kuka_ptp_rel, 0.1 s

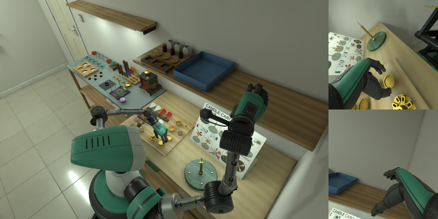R joints 128 39 -19 73 62 -96 25, 465 -303 676, 63 44 -64, 73 -5 68, 96, tips 15 -12 123, 21 106 124, 4 106 125, -13 107 122, -28 104 102. L joints 94 73 -84 121 112 -61 -44, 417 165 60, 1 0 -100, -10 100 0, 50, tips 15 -14 125, 24 -79 126, 6 -79 125, -10 -40 66, -21 -39 59. Torso joints 192. Base. Camera -23 -514 1133, 43 58 -70, 75 -66 -9

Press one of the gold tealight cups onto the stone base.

L: PTP_REL {A1 -0.69, A2 -0.35, A3 -0.39, A4 -0.13, A5 -0.79, A6 0.20, A7 -0.45}
L: GRIP(50.0)
